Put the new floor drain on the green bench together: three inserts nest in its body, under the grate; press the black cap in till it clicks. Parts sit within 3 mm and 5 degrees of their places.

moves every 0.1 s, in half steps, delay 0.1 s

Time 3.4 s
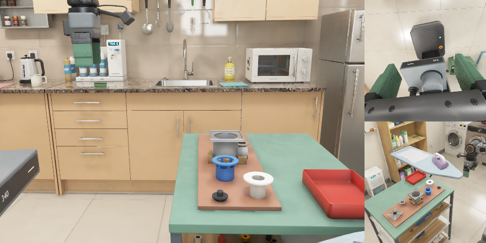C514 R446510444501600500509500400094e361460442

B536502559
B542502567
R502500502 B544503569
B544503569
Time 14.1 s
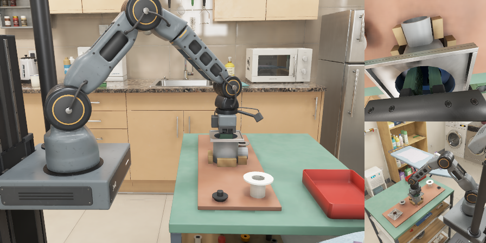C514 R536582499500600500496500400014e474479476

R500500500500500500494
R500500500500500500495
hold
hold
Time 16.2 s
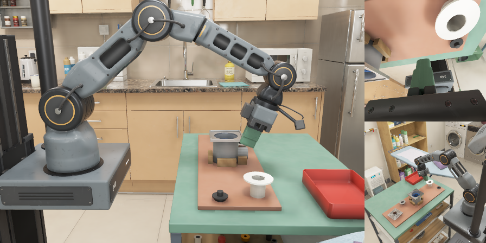C514 R544565454463593502496501400000e485488455

R511528443499498510500
R507526467499498506500
R502520484499500504500
R501512494
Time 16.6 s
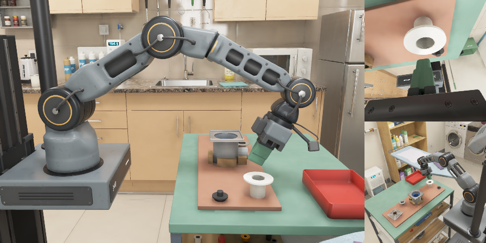C514 R546572439454589502496500400000e491497449

hold
hold
hold
R498512500
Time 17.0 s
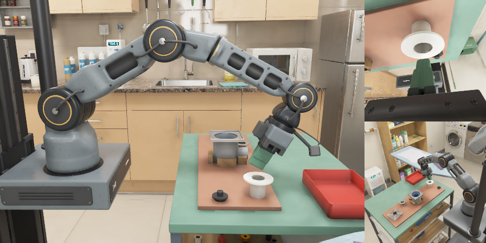C514 R546573438453588502496500400000e492498448

R496524499
R496530499
R498528500500500500513
R500522500
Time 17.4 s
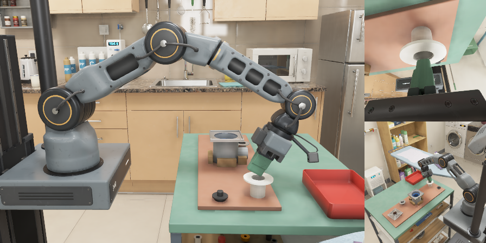C514 R546578438453588502496500400000e493499448

R500514500
R500506500
hold
hold
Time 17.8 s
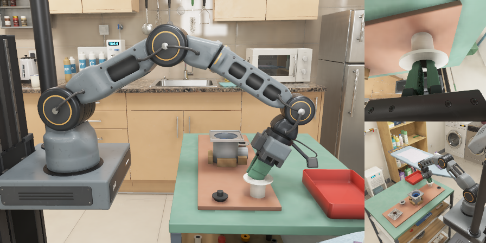C514 R546581438453588502496500400009e493501448

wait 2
R499484504
R498464512
R492448537
R486442565
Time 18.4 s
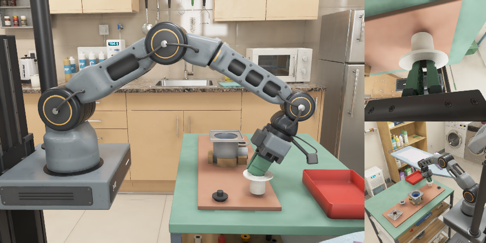C514 R546579439453588502496500400009e492499449

R481440584
R480444590
R480448592
R480452594
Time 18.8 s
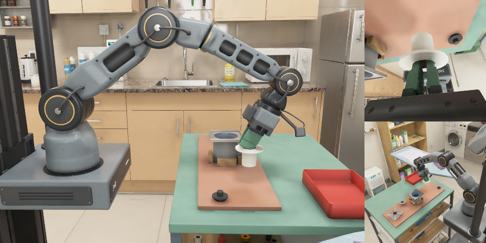C514 R542565456453588501496500400009e487490457

R479458596
R479462598
R478468602
R479476600
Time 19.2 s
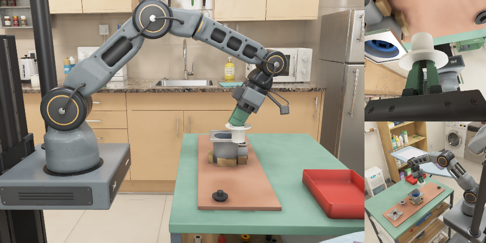C514 R538555477453588502496500400009e482484466

R480496590
R483518574
R489540547
R497550520
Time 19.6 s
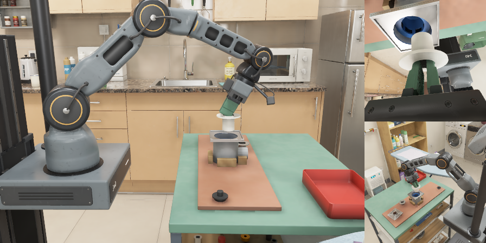C514 R533554497453588502496500400009e480484474

R500544502
R500530498
R500514500
R500504500
